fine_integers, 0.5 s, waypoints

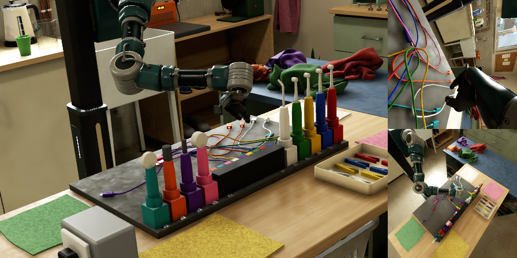R 169 -525 98, 57 5 -82, -5 100 3, 10, tips 15 29 124, 15 65 125, 7 44 74, -10 40 66, -21 39 59. Base. Camera -936 -1890 710, 53 78 -34, 81 -58 -8
16914,-52535,9780,-555,25381,523,1033,1511,2902,12420,1530,6475,12523,664,4396,7428,-958,3989,6593,-2136,3925,5942,0,0,0

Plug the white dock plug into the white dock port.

31071,-45745,8776,-6034,24745,1986,1022,1498,2844,12408,1521,6454,12521,660,4402,7445,-962,3989,6604,-2109,3906,5952,-10,-2,-2
